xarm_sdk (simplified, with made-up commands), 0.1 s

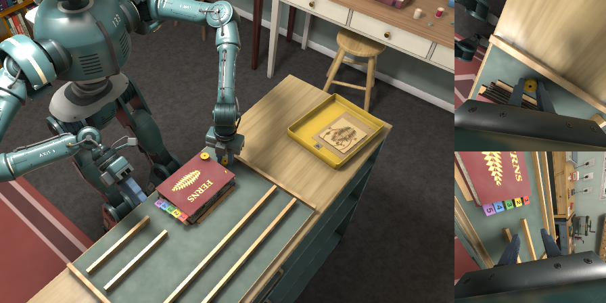R 484 -232 122, 79 0 -61, 61 0 79, 43. L 527 79 28, -1 0 -100, 94 33 -1, 24. Base. Camera 1084 -568 1085, -42 49 -76, 76 64 0
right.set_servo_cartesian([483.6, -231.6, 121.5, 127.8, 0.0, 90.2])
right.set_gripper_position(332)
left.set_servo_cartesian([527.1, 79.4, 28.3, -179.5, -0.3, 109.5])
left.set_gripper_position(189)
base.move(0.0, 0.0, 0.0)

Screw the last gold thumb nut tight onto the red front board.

left.set_servo_cartesian([527.1, 79.4, 36.3, -179.6, -0.2, 109.4])
left.set_gripper_position(1)
base.move(0.0, 0.1, 0.0)
